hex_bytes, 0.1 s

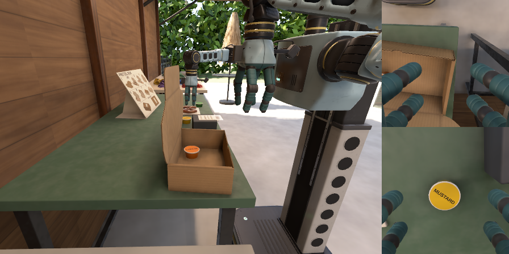R 3 215 980, 0 100 0, -8 0 -100, 81, tips 18 -49 131, 19 49 131, -19 48 131, -19 -49 131. L 140 95 421, 0 100 0, 6 0 -100, 46, tips 19 32 131, 19 -31 131, -19 -31 131, -19 31 131. Base. Camera 1122, 0 35 94, 100 -1 0

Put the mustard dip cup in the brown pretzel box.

7CC7FE85C8008008004978008258048007E28008007DD80380082780280080080080080080096C800800800800800800800800800800800800800800800
